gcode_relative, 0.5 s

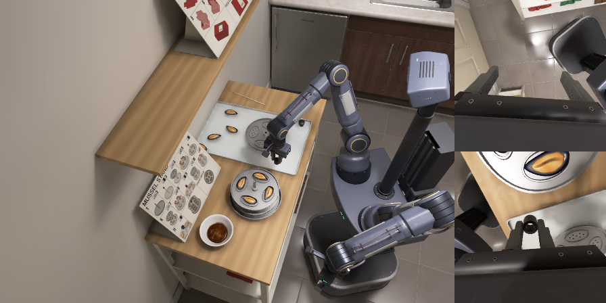R 417 -205 150, 0 0 -100, 73 -68 0, 24. L 377 343 181, 6 -6 -100, -70 -71 0, 110. Base. Camera 664 682 1503, -2 -59 -81, -98 16 -10

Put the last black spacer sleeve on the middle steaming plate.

T1 G91 G1 X82.9 Y62.3 Z42.5 A0.1 B0.0 C-11.1 S0.5
